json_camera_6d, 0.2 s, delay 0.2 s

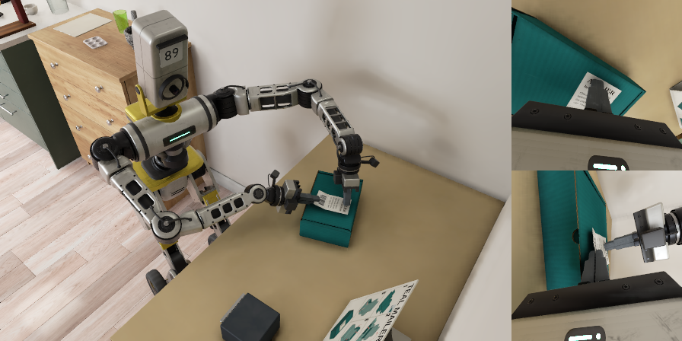R 196 96 1351, 95 11 30, 28 -74 -61, 0. L 298 101 1343, 6 85 52, 0 52 -85, 0. Base. Camera 1082, -3 -74 -68
{"right": {"position": [0.196, 0.096, 1.351], "rotation": [-0.153, -0.662, 0.734, 0.278, -0.741, -0.611], "gripper": 0.000}, "left": {"position": [0.298, 0.101, 1.343], "rotation": [0.998, -0.049, -0.035, -0.004, 0.519, -0.855], "gripper": 0.000}, "base": [0.000, 0.000, 0.000]}

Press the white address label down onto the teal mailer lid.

{"right": {"position": [0.196, 0.095, 1.350], "rotation": [-0.153, -0.668, 0.728, 0.281, -0.736, -0.616], "gripper": 0.014}, "left": {"position": [0.298, 0.104, 1.345], "rotation": [0.998, -0.047, -0.032, -0.003, 0.522, -0.853], "gripper": 0.000}, "base": [0.000, 0.000, 0.000]}
